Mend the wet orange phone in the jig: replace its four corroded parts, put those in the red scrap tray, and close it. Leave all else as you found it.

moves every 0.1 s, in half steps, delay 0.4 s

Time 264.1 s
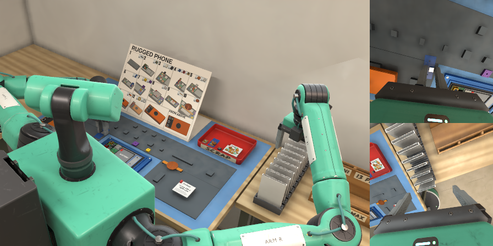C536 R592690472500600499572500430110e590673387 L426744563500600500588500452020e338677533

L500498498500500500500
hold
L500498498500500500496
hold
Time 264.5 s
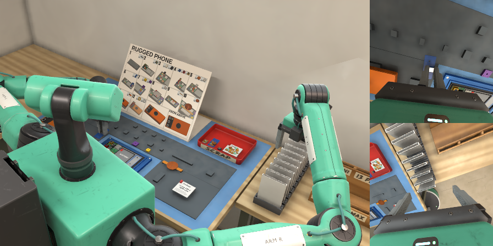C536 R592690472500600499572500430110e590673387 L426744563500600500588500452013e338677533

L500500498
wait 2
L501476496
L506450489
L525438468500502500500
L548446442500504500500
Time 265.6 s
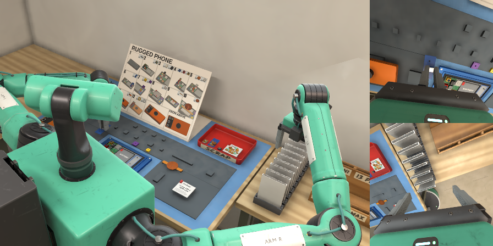C536 R592690472500600499572500430110e590673387 L430735559500600500587500451012e339677534

L571498412500506500500
L571500412e594518544
L569504414498504500500
L563510423498506498500
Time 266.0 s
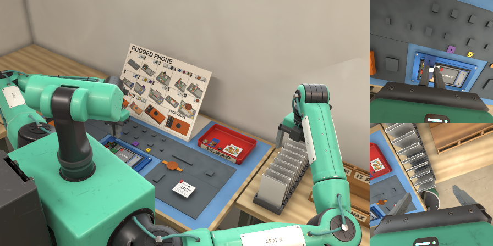C536 R592690472500600499572500430110e590673387 L445732541500600500585500448012e350679541

L539522449
L516528475
L503520491500500500500
hold
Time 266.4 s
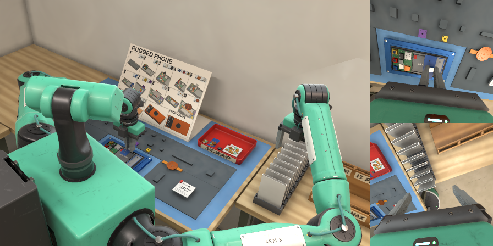C536 R592690472500600499572500430110e590673388 L460733523500600500583500445012e369683551

L500500500
hold
hold
hold
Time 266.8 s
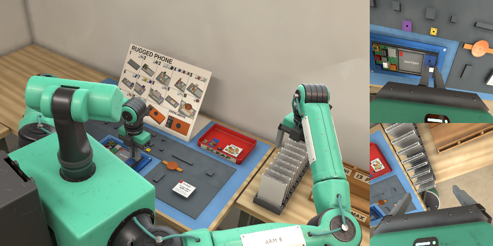C536 R592690472500600499572500430110e590673387 L464738518500600500583500444012e378687553

hold
L500502498
L500506498
L500508498
L498508498
L498510498
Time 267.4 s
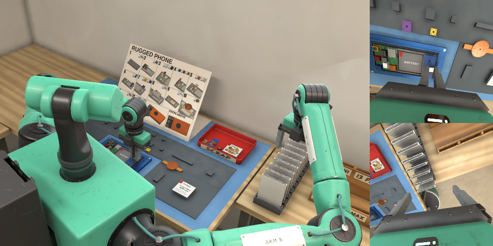C536 R592690472500600499572500430110e590673387 L464738518500600500583500444012e378687553

L498510498
L500506498
hold
hold
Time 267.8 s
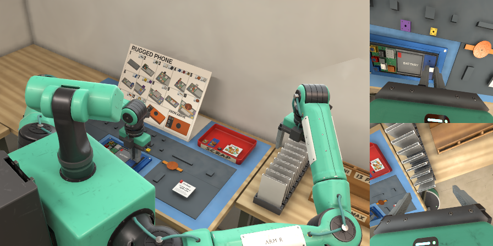C536 R592690472500600499572500430110e590673387 L464740518500600500583500444012e378688553

L500498498
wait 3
L498498498500500500514
L498498498500500500508
hold
hold
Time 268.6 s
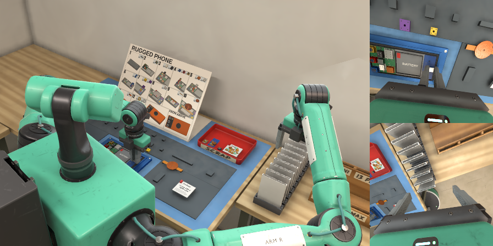C536 R592690472500600499572500430110e590673387 L464741518500600500583500444012e378689553

L500492500
L500474502
L499460516502500500503
L495464547
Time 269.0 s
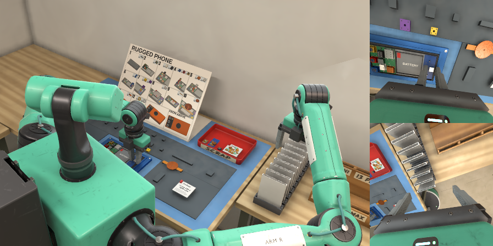C536 R592690472500600499572500430110e590673387 L464741518500600500583500444020e377689553

L492476576500500500505
L488488591
L488500593500500500503
L491514586
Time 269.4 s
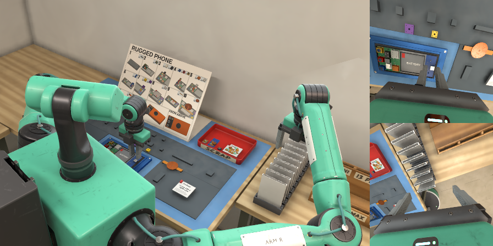C536 R592690472500600499572500430110e590673387 L464737520500600500583500444021e377687553

L492524566
L495528535
L498524511
L500512500
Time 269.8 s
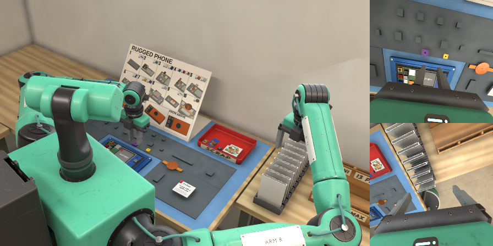C536 R592690472500600499572500430110e590673387 L462734540500600499583500444029e370684551

L500502498
hold
hold
hold
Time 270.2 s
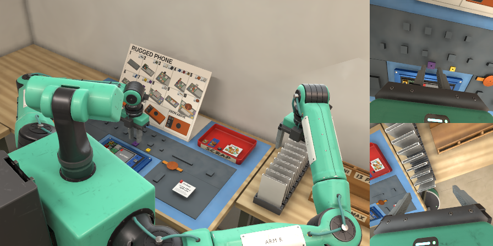C536 R592690472500600499572500430110e590673387 L461740547500600500582500443029e368686550

L500506498
L500514498
L500518498
L500518498
L500512498
hold
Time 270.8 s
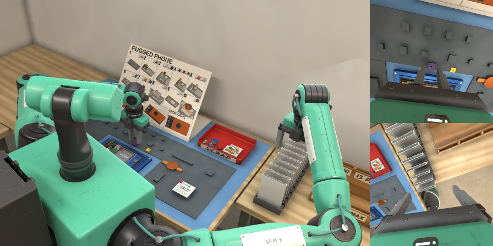C536 R592690472500600499572500430110e590673387 L461741547500600500583500444029e368686550

hold
L500498498500500500496
hold
L500498498500500500496
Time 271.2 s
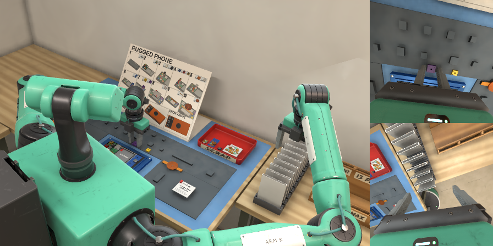C536 R592690472500600499572500430110e590673387 L461745547500600500583500444029e368687550

hold
L500498498500500498496
hold
hold
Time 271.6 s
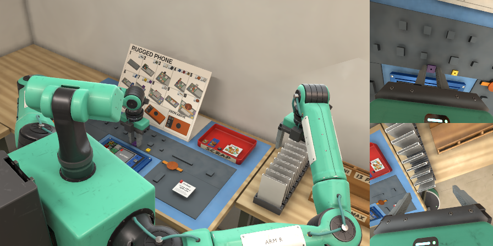C536 R592690472500600499572500430110e590673387 L461745547500600500583500444022e368687550

L500500498
L500502498500500500496
hold
hold
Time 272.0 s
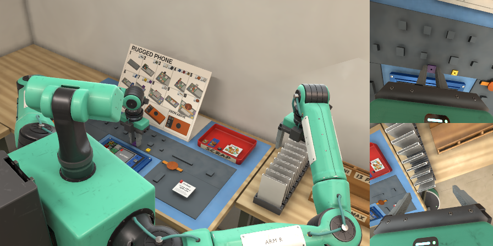C536 R592690472500600499572500430110e590673387 L461745547501600500583499444021e367687550

L499476496500500500504e507488503
L500454488
L505446457
L512456421
L515474402
L515494402
L511514429
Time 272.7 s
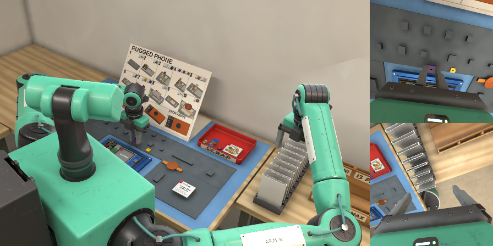C536 R592690472500600499572500430110e590673387 L461740547501600500583499444021e368685550

L506522461500500500500
L502516486
L499506496
hold
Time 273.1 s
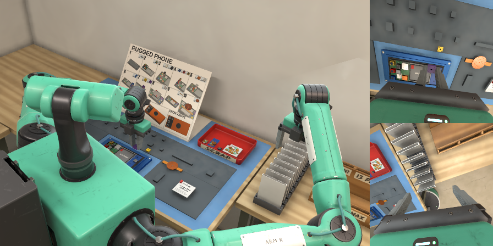C536 R592690472500600499572500430110e590673387 L464735528501600500583500444021e374686552

L498500498
hold
hold
hold
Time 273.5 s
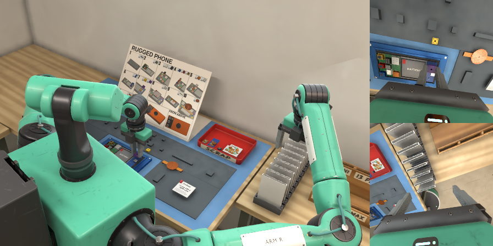C536 R592690472500600499572500430110e590673387 L465738524501600500583500444021e376688552

L500502498
L500506498
L500508498
L500506498
L500508500
L498508500
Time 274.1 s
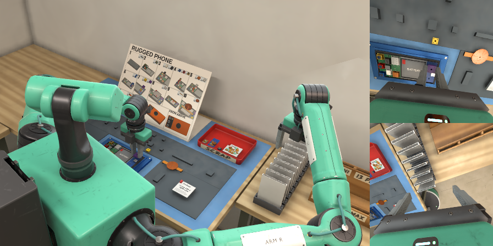C536 R592690472500600499572500430110e590673387 L465739523501600500583500444021e376688552

L498504498
hold
hold
L500502498500500500514
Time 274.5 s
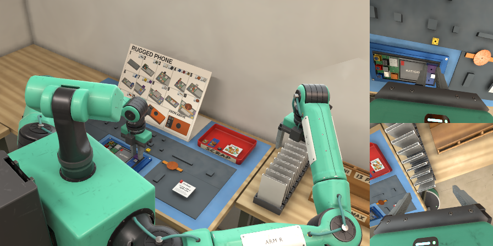C536 R592690472500600499572500430110e590673387 L465741524500600500583500444021e376689552

L500502498500500500508
L500500498
hold
hold
hold
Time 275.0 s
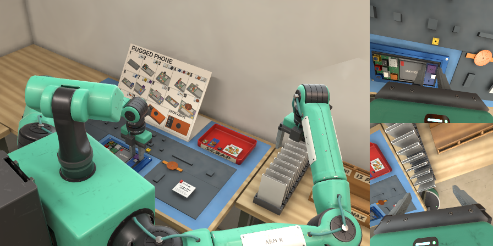C536 R592690472500600499572500430110e590673387 L465741524500600500583500444035e376689552

L500488500
L500470502e507484503
L511464517500500500496
L529474542
L540490559500500500494
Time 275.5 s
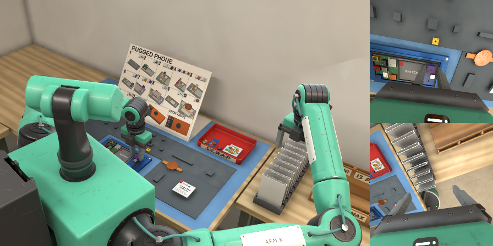C536 R592690472500600499572500430110e590673387 L465741524500600500583500444029e376689552

L540506561500500500497
L530516546
L514522524
L503518506
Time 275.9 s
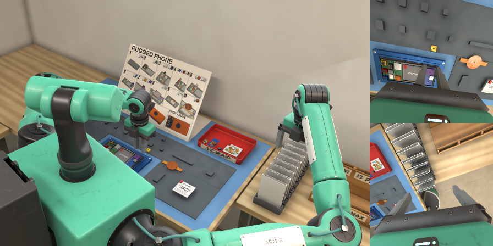C536 R592690472500600500572500430110e590673387 L469736530500600500583499444023e378686553

L500510500
hold
hold
hold
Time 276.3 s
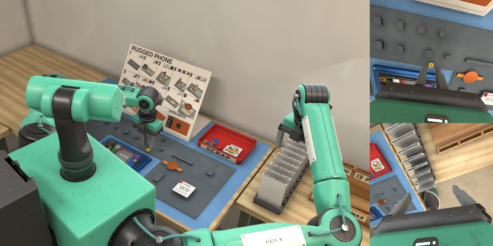C536 R592690472500600499572500430110e590673387 L474739538500600499583499444022e382688554

hold
L498504498
L500512498500502500500
L500518498
L500518498
L500512498
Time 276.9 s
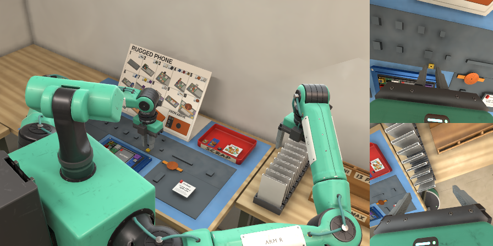C536 R592690472500600499572500430110e590673387 L475740538500600500583499443022e382689554

hold
hold
L498498498502500500496
hold
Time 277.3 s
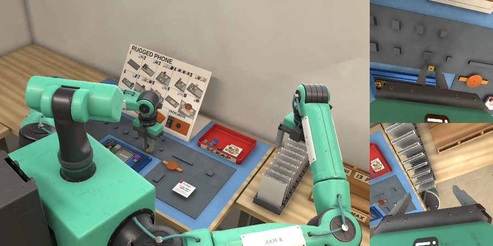C536 R592690472500600499572500430110e590673387 L475744538500600500582499443022e382690554

L500498500500500500496
L500498500
L500498498500500500496
hold
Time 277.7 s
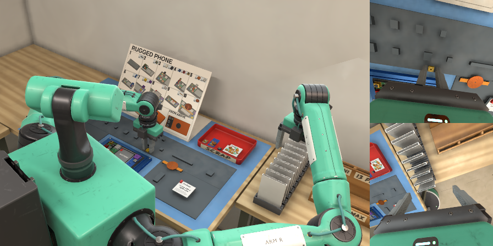C536 R592690472500600499572500430110e590673387 L475745538500600500582500443018e382690554

hold
L498500498
L500502498
L500502498
hold
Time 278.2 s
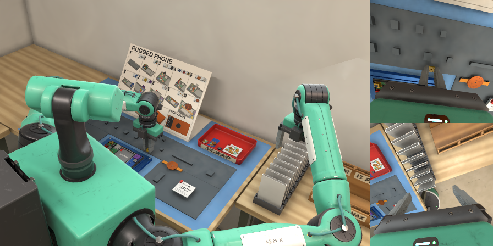C536 R592690472500600499572500430110e590673387 L475745538500600500582500443014e382690554

hold
L498480498500500500504
L495460493e503478504
L483446472e490478502
L470448450e484484499
L455466432500498500500e479490495
L449488423e473492496
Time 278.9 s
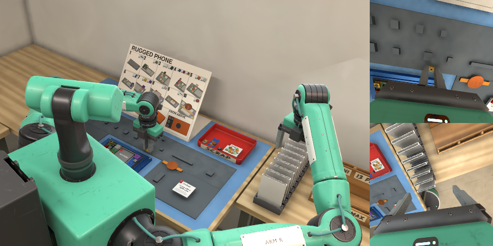C536 R592690472500600499572500430110e590673387 L475744538500600500582500443014e382690554

L449502423e477500494
L455508430e483504495
L468516454
L484522478
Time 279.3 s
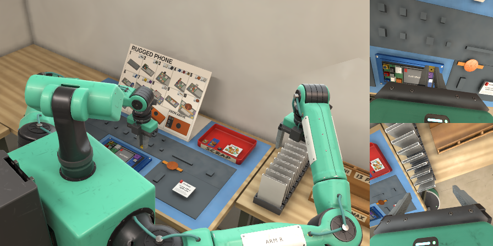C536 R592690472500600500572500430110e590673387 L469734529501600501582500443014e379686553

L497514492
L499506496
hold
hold
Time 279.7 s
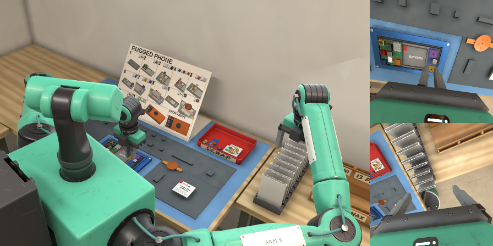C536 R592690472500600499572500430110e590673387 L460736516501600501582500443014e374686552

hold
hold
hold
L498502500
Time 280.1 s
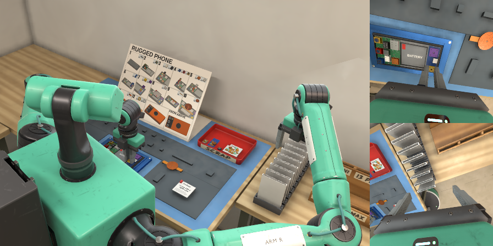C536 R592690472500600499572500430110e590673388 L459738515500600500583500443014e374687552

L498506500
L498508498
L498508498
L500508498
L500508498
hold
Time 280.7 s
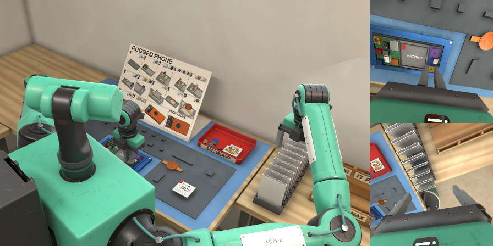C536 R592690472500600499572500430110e590673388 L459739515500600500582500443014e374687552

L500502498
hold
L500500498
L500500498500500500515
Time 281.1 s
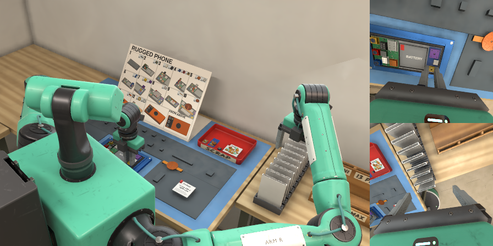C536 R592690472500600499572500430110e590673388 L459741515500600500582500443014e373688552

L500500498500500500508
hold
hold
L500494498
L502474498
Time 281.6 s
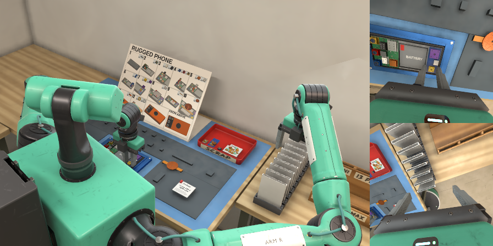C536 R592690472500600499572500430110e590673388 L459741515500600500582500443029e374688552

L507454495500502500503
L518456487500514500500
L527470481500528500506
L535484478500536500500
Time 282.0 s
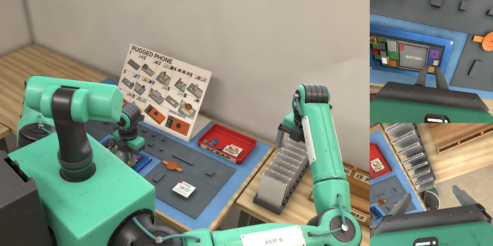C536 R592690472500600499572500430110e590673388 L459741515500600500582500443022e374688552

L541494475500538500505
L542498473500538500500
L542498473500538500504
L543498475500538500500
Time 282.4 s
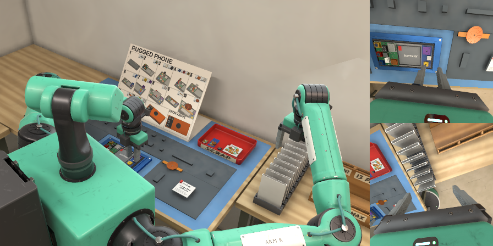C536 R592690472500600499572500430110e590673388 L464733512500600500574500433029e379686553

L543498475500538500504e561498504
L542498473500538500500
L542498473500538498504
L542500473500538498500
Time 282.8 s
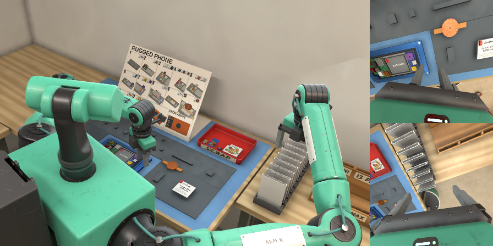C536 R592690472500600499572500430110e590673388 L473732507500600500552500415038e393688556

L543500475500538500504
L542498473500538500500
L542498473500538500504
L542498473502538498500
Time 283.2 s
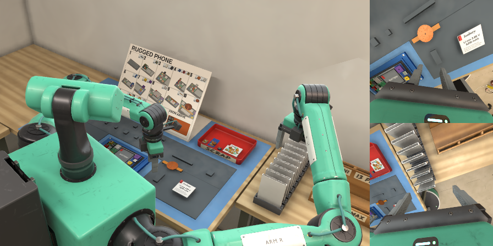C536 R592690472500600499572500430110e590673387 L482732502500600500525500403046e406688556

L543498475500538498504
L543498475500538500500
L541498475500538500504
L540498473500538500500
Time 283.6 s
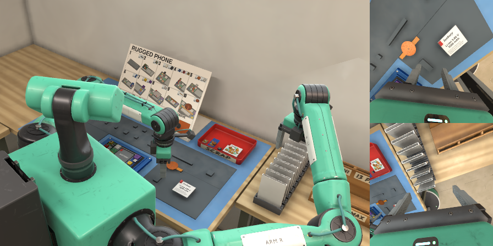C536 R592690472500600499572500430110e590673387 L492732496500600500497500400054e419688555

L541500475500538498504
L537502476500538498500
L531506481500534500500
L522516486500522500500
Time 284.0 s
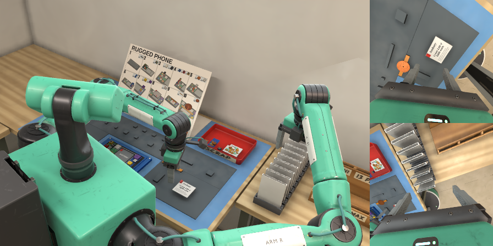C536 R592690472500600499572500430110e590673387 L501732491500600500469500405062e431689552

L513524490
L503516495502502498500
L500504500
L498498500500500500500
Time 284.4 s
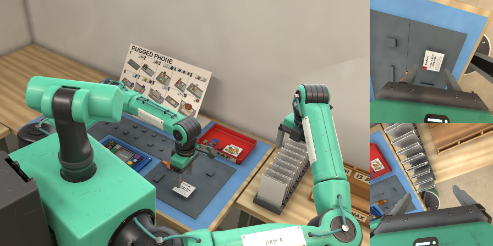C536 R592690472500600500572500430110e590673387 L509734486500600500445500416066e440689549

hold
hold
hold
hold
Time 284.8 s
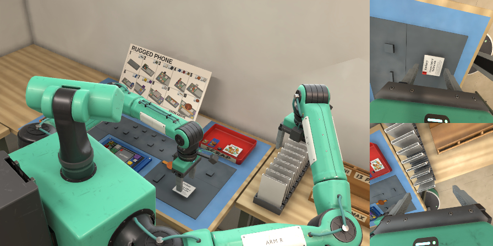C536 R592690472500600500572500430110e590673387 L511737486500600500443500418066e442690548

L496500501
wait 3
L493508497e498500500
L491518493
L491524495
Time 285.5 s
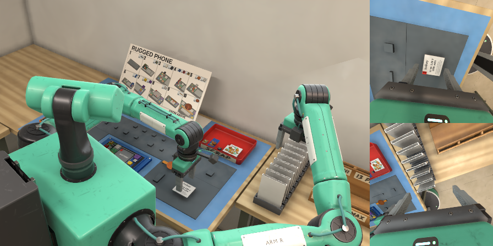C536 R592690472500600500572500430110e590673387 L510737486500600500443500418066e442691548

L496526499
L498516500
L498506500
hold
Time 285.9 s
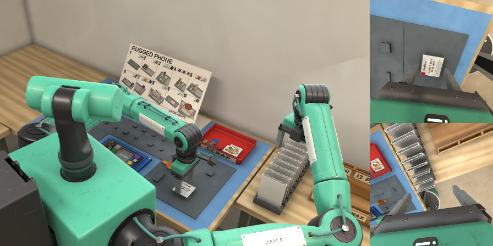C536 R592690472500600500572500430110e590673387 L510739485500600500443500418066e441691548

hold
L498498500500500500494
hold
L500498498500500498494
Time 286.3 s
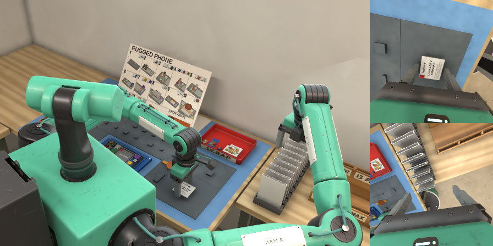C536 R592690472500600500572500430110e590673387 L509743485500600500443500418066e441693548

L500498498500500498494
L498498498500500500494
hold
L498498500500500500494
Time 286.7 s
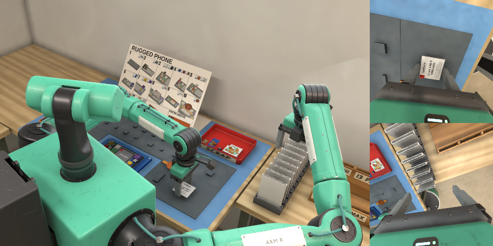C536 R592690472500600500572500430110e590673387 L509743485500600500443500418060e440693548

L498500500
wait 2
L496476501
L489452506
L462446526
L432458545
L414474560
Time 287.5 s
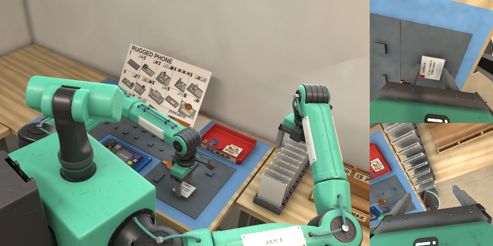C536 R592690472500600500572500430110e590673387 L509743485500600500443500418057e440693548

L409490563
L407498563e376490522
L407500565e369486515
L407498565
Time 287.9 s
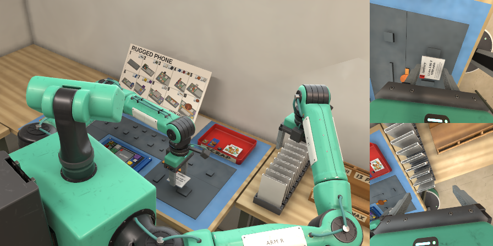C536 R592690472499600500572500430110e590673387 L502733490501600500443500418057e432689552

L407498565
L407498565
L407500563
L412506560
